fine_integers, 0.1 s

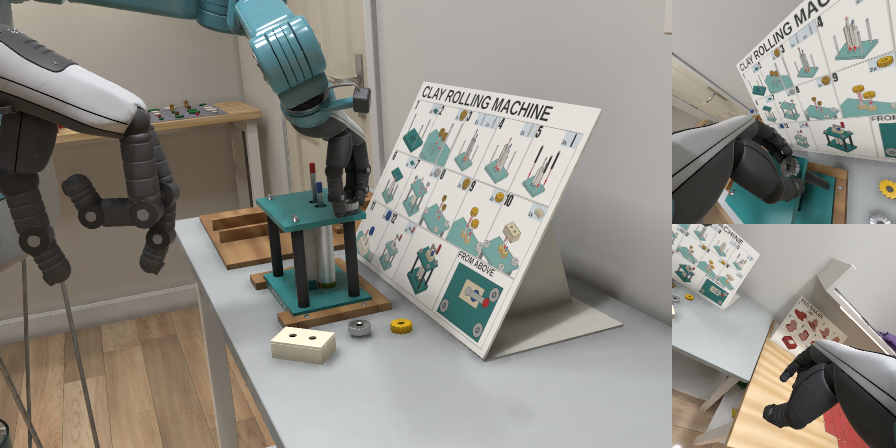R 449 -303 262, 0 0 -100, 97 26 0, 24, tips 15 19 125, 15 74 125, 6 43 74. L 493 216 149, 0 0 -100, -19 -98 0, 34, tips 16 -22 125, 23 -71 125, 7 -71 125. Base. Camera 668 -664 393, -20 93 -29, 98 19 -8
44852,-30292,26236,-19167,-24882,-51,2449,1485,1940,12467,1544,7439,12532,610,4338,7407,49314,21560,14928,31259,-2979,-75,3430,1550,-2198,12457,2350,-7108,12515,653,-7146,12549,0,0,0

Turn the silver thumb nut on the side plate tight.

44806,-30250,26259,-19164,-24882,-59,2477,1500,1914,12468,1541,7444,12529,648,4403,7415,49249,21600,14900,31345,-2654,-17,3437,1462,-2207,12456,2353,-7098,12517,657,-7158,12554,-5,10,1
